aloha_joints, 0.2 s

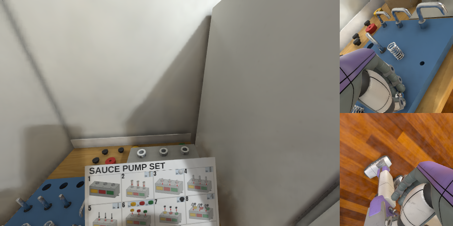R joints -11 29 -45 52 7 21 -152, -29 -214 491, 75 43 -50, -60 12 -79, 30, tips 15 25 124, 21 69 125, 4 69 126, -12 70 122. L joints 111 128 -128 105 129 -27 -74, 179 515 815, 0 0 -100, -97 24 0, 7, tips 15 -35 124, 24 -57 125, 6 -57 125, -10 -41 58. Torso joints 439. Base. Camera 173 17 1353, 88 17 -45, 20 -98 0
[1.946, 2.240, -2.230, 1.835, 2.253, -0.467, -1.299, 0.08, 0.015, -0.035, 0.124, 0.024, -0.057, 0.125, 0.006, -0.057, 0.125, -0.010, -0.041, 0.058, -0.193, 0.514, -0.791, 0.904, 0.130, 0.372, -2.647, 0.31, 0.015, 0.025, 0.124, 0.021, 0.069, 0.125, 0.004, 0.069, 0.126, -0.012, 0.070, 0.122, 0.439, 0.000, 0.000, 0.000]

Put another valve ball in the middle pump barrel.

[1.904, 2.250, -2.184, 1.862, 2.244, -0.474, -1.271, 0.00, 0.017, -0.049, 0.119, 0.022, -0.049, 0.123, 0.006, -0.051, 0.122, -0.010, -0.042, 0.056, -0.192, 0.514, -0.791, 0.904, 0.130, 0.373, -2.646, 0.31, 0.015, 0.025, 0.124, 0.021, 0.069, 0.125, 0.004, 0.069, 0.126, -0.012, 0.070, 0.122, 0.439, 0.000, 0.000, 0.000]
